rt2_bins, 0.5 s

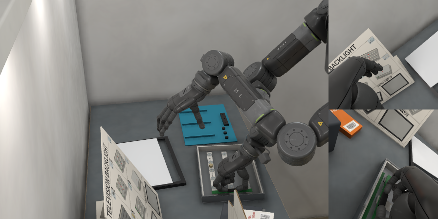R 406 71 812, -2 1 -100, 100 -7 -2, 14, tips 17 26 106, 18 65 107, 6 45 63, -10 43 55, -22 42 51. L 552 65 1053, 0 0 -100, -100 0 0, 96, tips 15 12 123, 21 -106 124, 4 -106 125, -13 -107 122, -28 -104 102. Base. Camera 685 1439 1827, -5 -89 -46, -99 9 -5

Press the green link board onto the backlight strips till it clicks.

0 127 127 127 128 128 128 255 129 128 128 128 130 128 128 128 128 128 128 128 128 128 128 127 128 128 128 128 128 0 128 128 128 128 128 128 128 128 128 128 128 128 128 128 128 128 128 128
